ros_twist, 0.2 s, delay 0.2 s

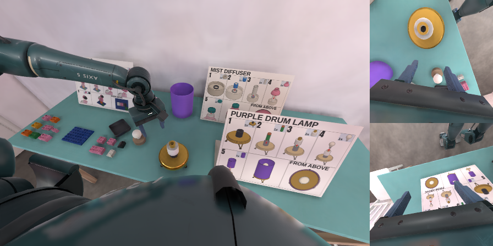R 274 -370 355, 0 0 -100, 0 100 0, 110. L 377 217 182, 0 0 -100, -74 67 0, 65. Base. Head 14 49. Camera 105 19 574, 64 16 -75, 25 -97 0

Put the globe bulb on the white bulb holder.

right_twist: {linear: {x: 0.000, y: 0.000, z: 0.000}, angular: {x: 0.00, y: 0.00, z: 0.00}}
right_gripper: {position: 0.110}
left_twist: {linear: {x: 0.024, y: 0.094, z: -0.042}, angular: {x: -0.01, y: 0.00, z: 1.61}}
left_gripper: {position: 0.070}
cmd_vel: {linear: {x: 0.000, y: 0.000}, angular: {z: 0.00}}
head: {pan: 0.00, tilt: 0.00}
